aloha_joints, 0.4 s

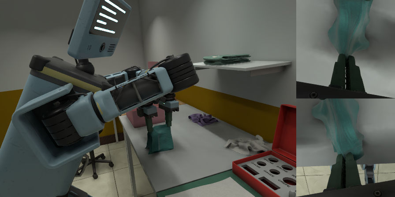R joints 138 9 -103 114 99 -74 93, 374 26 115, 5 2 -100, 17 -99 -1, 3. L joints 127 20 -96 98 100 -86 -93, 477 45 114, -7 -2 -100, -18 98 0, 4. Torso joints 356. Base. Camera 156 -771 466, 26 94 -24, 95 -29 -10
[2.222, 0.357, -1.669, 1.709, 1.741, -1.500, -1.621, 0.03, 2.408, 0.156, -1.790, 1.990, 1.724, -1.295, 1.617, 0.03, 0.356, 0.000, 0.000, 0.000]

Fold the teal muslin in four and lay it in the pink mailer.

[2.278, 0.458, -1.615, 1.763, 1.802, -1.526, -1.391, 0.05, 2.452, 0.179, -1.708, 1.961, 1.783, -1.383, 1.303, 0.05, 0.356, 0.000, 0.000, 0.000]
